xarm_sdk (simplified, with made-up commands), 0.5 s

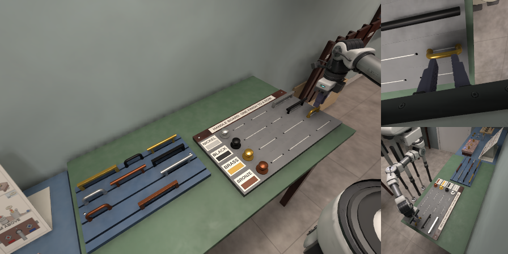R 568 -550 87, 1 0 -100, 5 -100 0, 24. Base. Camera 310 203 613, 63 -32 -71, -53 -85 -8
arm.set_servo_cartesian([568.3, -550.0, 87.1, 179.9, -0.6, 2.9])
arm.set_gripper_position(189)
base.move(0.0, 0.0, 0.0)

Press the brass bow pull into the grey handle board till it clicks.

arm.set_servo_cartesian([569.0, -549.9, 80.6, 179.9, -0.2, 2.9])
base.move(0.0, -0.1, 0.0)
